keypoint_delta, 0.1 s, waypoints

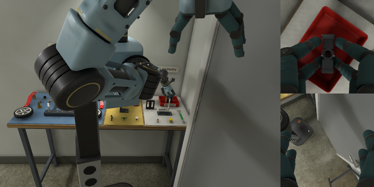R 139 74 381, 31 86 41, 89 -12 -44, 112, tips 19 -66 131, 19 66 131, -19 66 131, -19 -66 131. L 271 665 1255, 38 88 28, 59 0 -81, 20, tips 18 19 130, 19 -18 131, -19 -10 130, -19 12 130. Base. Camera 731, 3 46 89, 100 -6 0

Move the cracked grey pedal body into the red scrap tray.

R500500499 L501500499509500488490500514t500507501i500491500m500484501r500515501 B500500500
